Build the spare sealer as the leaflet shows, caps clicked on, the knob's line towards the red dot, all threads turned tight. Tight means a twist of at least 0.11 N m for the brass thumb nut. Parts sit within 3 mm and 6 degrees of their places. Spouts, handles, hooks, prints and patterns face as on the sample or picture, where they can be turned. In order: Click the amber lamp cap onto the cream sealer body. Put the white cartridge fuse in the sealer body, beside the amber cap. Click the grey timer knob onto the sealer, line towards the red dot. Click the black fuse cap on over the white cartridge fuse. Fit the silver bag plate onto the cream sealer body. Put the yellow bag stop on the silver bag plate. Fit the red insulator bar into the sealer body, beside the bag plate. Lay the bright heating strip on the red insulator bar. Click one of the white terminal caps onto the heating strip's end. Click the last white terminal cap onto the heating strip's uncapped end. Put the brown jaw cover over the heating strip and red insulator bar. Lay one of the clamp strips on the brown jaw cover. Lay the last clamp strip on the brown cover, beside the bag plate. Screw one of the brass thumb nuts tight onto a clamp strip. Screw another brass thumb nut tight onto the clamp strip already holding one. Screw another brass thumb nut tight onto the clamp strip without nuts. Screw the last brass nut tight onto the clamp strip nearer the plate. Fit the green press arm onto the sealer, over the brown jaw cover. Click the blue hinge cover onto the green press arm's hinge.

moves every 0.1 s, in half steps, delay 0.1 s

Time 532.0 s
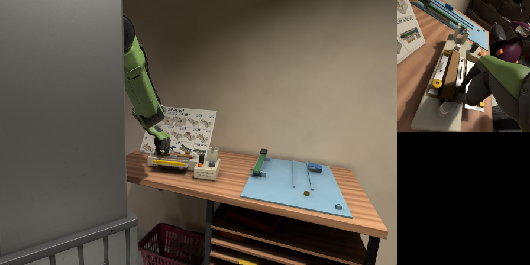C511 R464585536504600506590499456009t512529624i516561625m507545563r490543556e459530474

Rt502496500i499506500m500500502r500499502
Rt502496500i499506500m500498506r500499505
Rt502497500i500504500m499499504r500499505
Rt501500500i500501500m499498505r500499506
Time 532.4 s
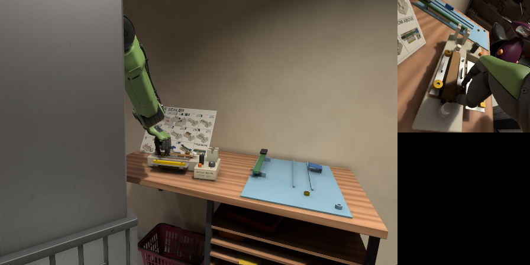C511 R464585536504600506590499456015t514525624i515567625m507544567r490542560e459530474

Rm500498504r500499505
Rm500499504r500499504
hold
Rm500501502
R498494499504498498500t500498500i500503500
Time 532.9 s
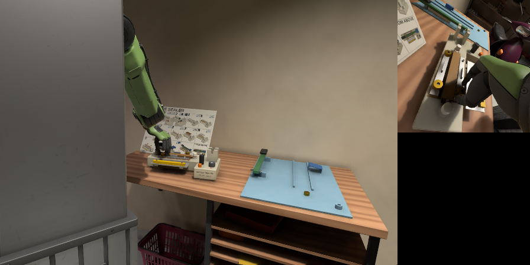C511 R464585536504600506590499456014t515526624i515568625m506542572r490541566e459530474

R499484497512498496500m500501502
R503472499517488497500
R507462507518474498500
R514462519511460498500
